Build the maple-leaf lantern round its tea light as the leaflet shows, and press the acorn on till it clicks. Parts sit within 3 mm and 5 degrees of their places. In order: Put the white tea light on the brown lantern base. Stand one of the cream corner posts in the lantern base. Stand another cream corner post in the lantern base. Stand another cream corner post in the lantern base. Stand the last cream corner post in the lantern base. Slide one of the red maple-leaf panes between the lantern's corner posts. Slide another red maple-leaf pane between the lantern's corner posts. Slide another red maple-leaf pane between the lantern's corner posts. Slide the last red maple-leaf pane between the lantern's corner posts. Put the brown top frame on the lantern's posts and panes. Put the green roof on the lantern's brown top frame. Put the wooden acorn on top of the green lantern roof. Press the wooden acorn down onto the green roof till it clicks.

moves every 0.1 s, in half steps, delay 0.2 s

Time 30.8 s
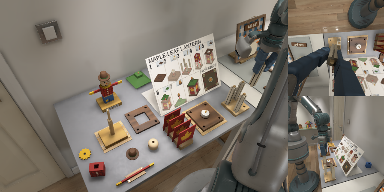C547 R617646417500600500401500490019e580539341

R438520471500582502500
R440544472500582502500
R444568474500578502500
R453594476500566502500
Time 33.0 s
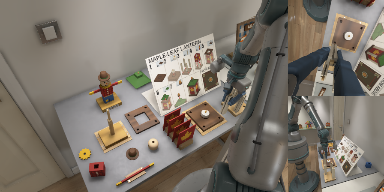C547 R593680406500600500450500587019e573542348

R495524495
R499518496500500500500
R499516496
R500510498
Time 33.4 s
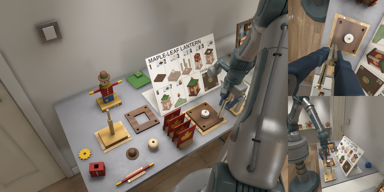C547 R591687405499600500449499586019e573545352

R500506498
hold
hold
R500500498500500500510
R500500498500500500508
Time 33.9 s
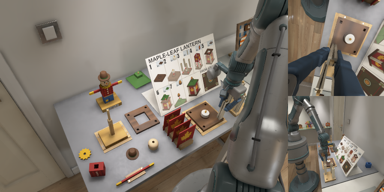C547 R591689405499600500449500586019e573546353

hold
hold
hold
hold
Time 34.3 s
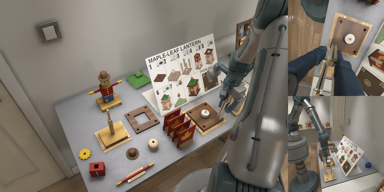C547 R591689406499600500449500586027e574547353

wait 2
R498496498
R498490500
R498476500
R500460498
R499438496
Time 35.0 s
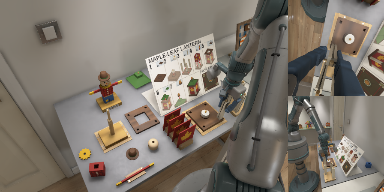C547 R591689406499600500449500586027e573546353

R501420496
R504420501
R512436512500500500504
R530464533
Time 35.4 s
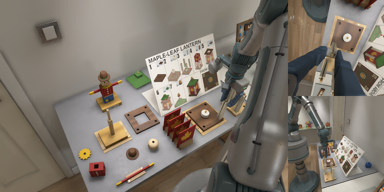C547 R591678406500600500449500586027e571540347

R548484554
R566498573
R576500584
R576502584
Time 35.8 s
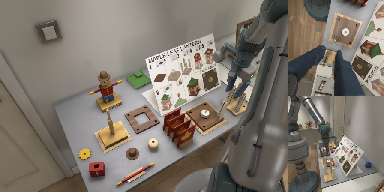C547 R597669413499600500449500586031e573540346

R571500579
R561500568
R548502554
R530510531502500498500
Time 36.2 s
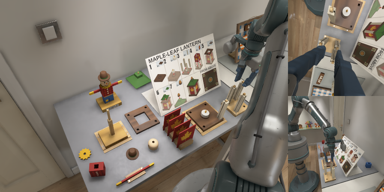C547 R612670430499600499449500586031e581553356

R515514514
R505508503
hold
hold
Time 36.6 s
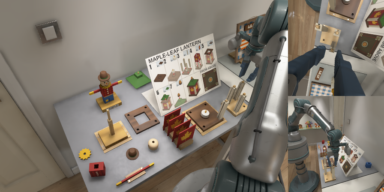C547 R620673438500600499449500586031e585563361

hold
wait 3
R499514496
R499530496
R499546496
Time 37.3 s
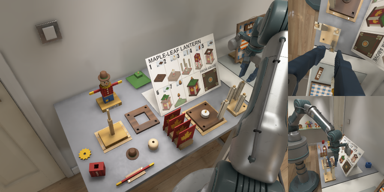C547 R620673439500600500449500586031e585563361

R500550498
R499552496
R501546494
R501536492
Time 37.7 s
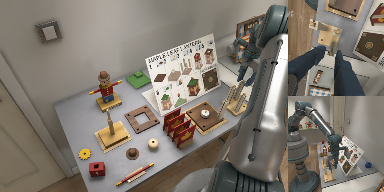C547 R620681439500600500449500586031e586567364

R501524494
R501510496
hold
hold
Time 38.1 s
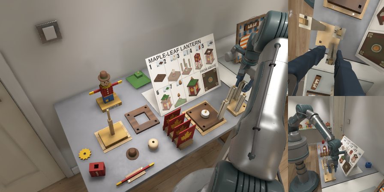C547 R620690438500600500449500586031e587572366

hold
R500496498500502500481
hold
hold
R497498496
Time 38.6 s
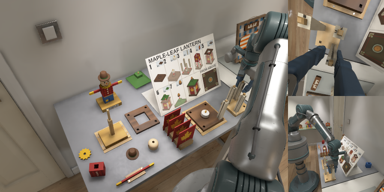C547 R620690438500600500450500587029e587572366

hold
hold
hold
R500478498502498502490
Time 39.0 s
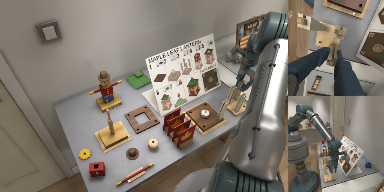C547 R620690438500600500450501587019e587572366

R500454498
R500416498
R497390494
R497370492500496500500
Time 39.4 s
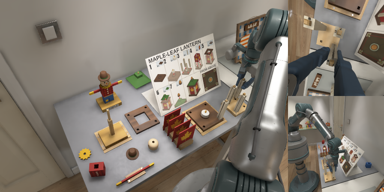C547 R620685438500600500449500586019e587569364

R494366489498488500500
R484374481498472500500
R474392470500454500500
R462426458500434500500
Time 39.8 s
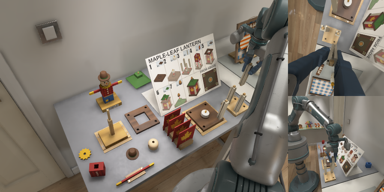C547 R618656436500600500441500581019e582553355

R455456451498420500500
R450482450498414498500
R452492450498414498500
R450496448498414500500
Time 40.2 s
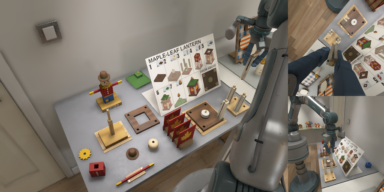C547 R610646428500600501408500539019e576541346

R452494448498414500500
R452494448500412500500
R452496448500412500500
R450496448498414500500
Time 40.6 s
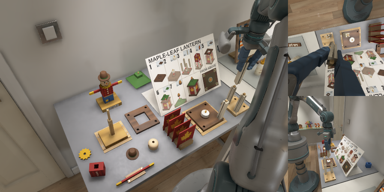C547 R600645417500600501402501478019e570533338

R450498448498414500500
R450498448498412500500
R452500448500412500500
R452506448500414500500
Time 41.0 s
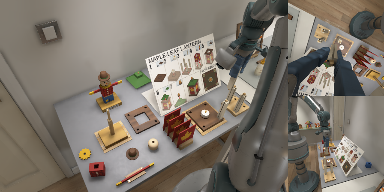C547 R589645407500600500434500425019e565527331

R452520450500414500500
R452546450498414500500
R453570452498416500500
R455594455500422500500
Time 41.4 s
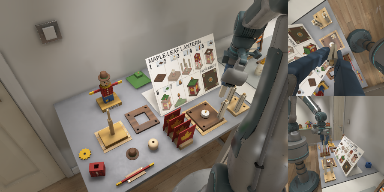C547 R581648398500600501483501402019e562524326

R460606459500430500500
R467600465500442500500
R475582472500456500500
R485556482502474500500
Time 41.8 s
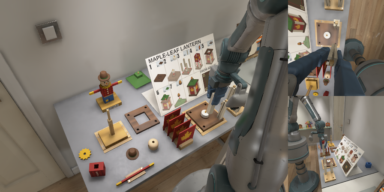C547 R572668390500600500536500407019e560527331

R494536491
R499516496500498500500
hold
hold
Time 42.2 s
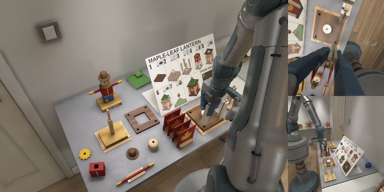C547 R569680387500600500550500414019e561533340

hold
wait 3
R509514503
R518528507
R515532505
